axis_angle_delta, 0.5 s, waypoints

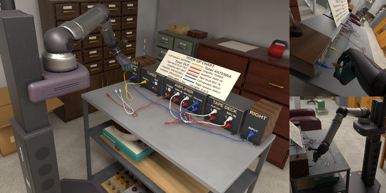R 642 234 100, 26 0 -97, 0 -100 0, 0, tips 17 35 106, 19 55 108, 6 45 62, -10 43 56, -22 42 51. Base. Camera -349 -902 697, 64 62 -46, 72 -69 6

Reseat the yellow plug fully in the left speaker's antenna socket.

position: 0.4 0.0 -0.3; rotation: 0.56 -0.31 -0.77 0.1; thumb: 0.1 0.8 -0.3; index: 0.2 -0.8 -0.4; middle: 0.0 0.1 0.0; ring: 0.0 0.0 0.0; little: 0.1 -0.1 0.0
base: 0.0 0.0 0.0
